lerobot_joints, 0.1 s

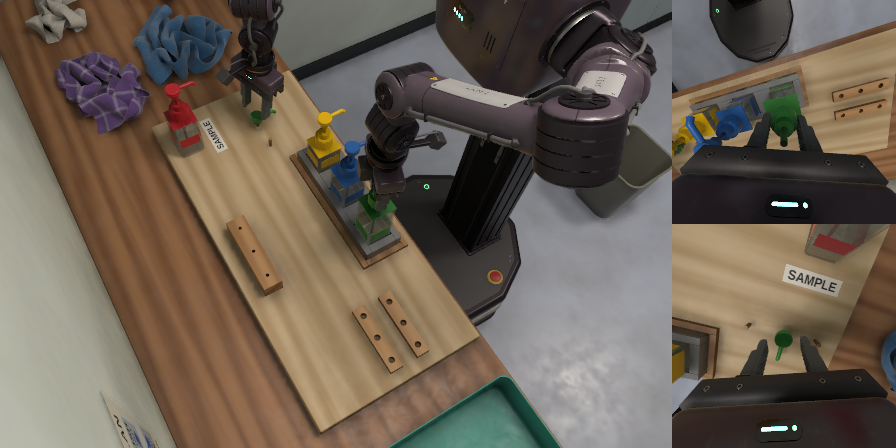R joints 100 56 -124 109 -59 -8 120, 452 -269 95, 11 0 -99, 35 -94 4, 46. L joints 122 28 -126 124 -59 12 -20, 377 106 199, 0 0 -100, 36 93 0, 36. Torso joints 789. Base. Camera 770 558 1168, -26 -40 -88, -86 50 3
{"right_j1.pos": 99.5, "right_j2.pos": 55.8, "right_j3.pos": -124.4, "right_j4.pos": 108.8, "right_j5.pos": -58.7, "right_j6.pos": -8.4, "right_j7.pos": 119.8, "right_grip.pos": 42, "left_j1.pos": 121.5, "left_j2.pos": 28.2, "left_j3.pos": -125.6, "left_j4.pos": 124.4, "left_j5.pos": -58.7, "left_j6.pos": 11.9, "left_j7.pos": -20.0, "left_grip.pos": 33, "t1.pos": 789.0, "forward.pos": 0.0, "left.pos": 0.0, "turn_left.pos": 0.0}

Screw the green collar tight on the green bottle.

{"right_j1.pos": 99.5, "right_j2.pos": 55.8, "right_j3.pos": -124.4, "right_j4.pos": 108.8, "right_j5.pos": -58.7, "right_j6.pos": -8.4, "right_j7.pos": 119.7, "right_grip.pos": 42, "left_j1.pos": 123.9, "left_j2.pos": 26.6, "left_j3.pos": -128.1, "left_j4.pos": 124.6, "left_j5.pos": -55.8, "left_j6.pos": 13.1, "left_j7.pos": -46.6, "left_grip.pos": 27, "t1.pos": 789.3, "forward.pos": -0.1, "left.pos": 0.1, "turn_left.pos": 0.0}
